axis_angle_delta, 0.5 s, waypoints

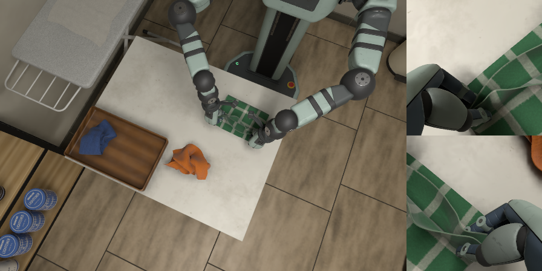R 502 -82 23, -55 27 -79, 81 -4 -58, 0, tips 12 30 106, 21 40 105, 4 43 106, -8 36 47. L 518 56 22, -58 -21 -79, -81 5 58, 0, tips 11 -30 105, 14 -43 105, 2 -41 106, -8 -36 47. Base. Camera 867 10 1065, -24 -12 -96, -41 91 -1

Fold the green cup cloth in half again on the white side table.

right position: 1.0 0.1 -0.2; thumb: 0.3 2.3 -0.9; index: -0.4 -0.9 -0.4; middle: 0.0 -1.1 -0.6; ring: 0.0 0.0 0.0
left position: 0.6 0.0 -0.2; thumb: 0.3 -2.2 -0.9; index: 0.2 1.2 -0.4; middle: 0.2 1.0 -0.6; ring: 0.0 0.1 0.0
base: 0.0 0.0 0.0
